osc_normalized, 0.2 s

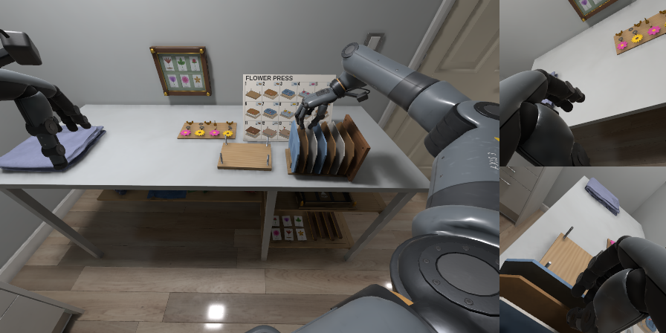R 611 -449 185, 5 11 -99, 43 89 13, 13, tips 17 32 124, 25 61 125, 6 62 124, -13 40 67. L 497 162 355, 0 0 -100, -100 0 0, 96, tips 17 13 122, 29 -106 123, 6 -107 125, -18 -107 121. Base. Head -22 43. Camera 127 -31 549, 67 -27 -69, -37 -93 0

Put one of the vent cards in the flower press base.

[0.001, -0.018, -0.069, 0.001, 0.000, 0.010, 0.73, 0.000, 0.000, 0.000, 0.000, 0.000, 0.000, 0.000, 0.000, 0.000, 0.000, 0.000, 0.000, 0.000, 0.000, 0.000, 0.000, 0.000, 0.000, -1.00, 0.000, 0.000, 0.000, 0.000, 0.000, 0.000, 0.000, 0.000, 0.000, 0.000, 0.000, 0.000, 0.000, 0.000, 0.000, 0.000, 0.000]
